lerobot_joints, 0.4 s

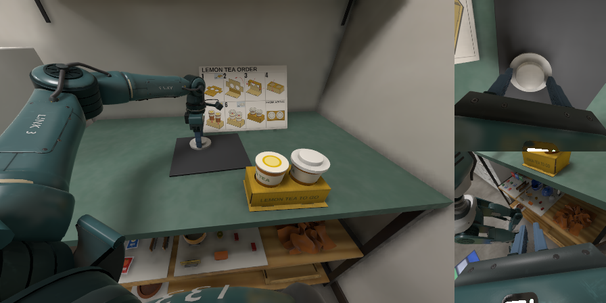R joints 110 109 -103 112 -39 85 -78, 292 -357 77, 10 82 -56, 99 -12 -1, 14. L joints 115 45 -124 71 -69 81 -43, 554 355 32, 1 2 -100, -89 -46 -1, 70. Torso joints 275. Base. Head 24 36. Camera 109 35 359, 74 33 -59, 40 -91 0
{"right_j1.pos": 109.5, "right_j2.pos": 109.1, "right_j3.pos": -103.4, "right_j4.pos": 112.5, "right_j5.pos": -39.1, "right_j6.pos": 85.3, "right_j7.pos": -77.8, "right_grip.pos": 13, "left_j1.pos": 114.6, "left_j2.pos": 44.5, "left_j3.pos": -123.6, "left_j4.pos": 70.9, "left_j5.pos": -69.3, "left_j6.pos": 81.3, "left_j7.pos": -42.7, "left_grip.pos": 63, "t1.pos": 275.2, "forward.pos": 0.0, "left.pos": 0.0, "turn_left.pos": 0.0, "pan.pos": 23.8, "tilt.pos": 36.0}

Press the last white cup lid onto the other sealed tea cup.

{"right_j1.pos": 109.5, "right_j2.pos": 109.1, "right_j3.pos": -103.4, "right_j4.pos": 112.5, "right_j5.pos": -39.1, "right_j6.pos": 85.3, "right_j7.pos": -77.8, "right_grip.pos": 13, "left_j1.pos": 114.6, "left_j2.pos": 44.5, "left_j3.pos": -123.6, "left_j4.pos": 70.9, "left_j5.pos": -69.3, "left_j6.pos": 81.3, "left_j7.pos": -42.7, "left_grip.pos": 45, "t1.pos": 275.2, "forward.pos": 0.0, "left.pos": -0.1, "turn_left.pos": 0.0, "pan.pos": 23.8, "tilt.pos": 36.0}
